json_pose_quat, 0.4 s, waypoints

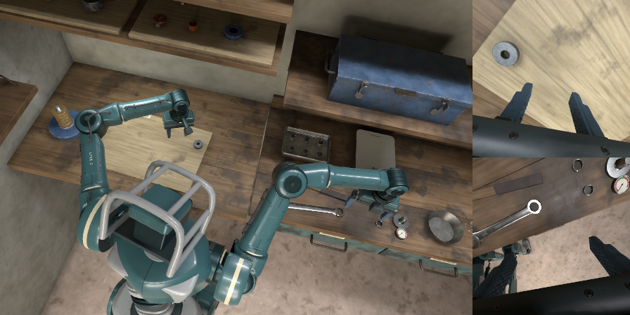R 390 -546 1073, 0 0 -100, 0 -100 0, 110. L 498 189 957, -4 10 -99, -58 81 10, 56. Base. Camera -185 -211 2096, 50 11 -86, 34 -94 8
{"right": {"position": [0.390, -0.546, 1.073], "rotation": [0.001, 1.000, 0.001, 0.001], "gripper": 0.110}, "left": {"position": [0.498, 0.189, 0.957], "rotation": [0.002, 0.306, -0.950, -0.054], "gripper": 0.056}, "base": [0.000, 0.000, 0.000]}

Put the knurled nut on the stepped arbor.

{"right": {"position": [0.391, -0.545, 1.073]}, "left": {"position": [0.518, 0.105, 0.937], "rotation": [-0.002, 0.501, -0.866, -0.005]}}
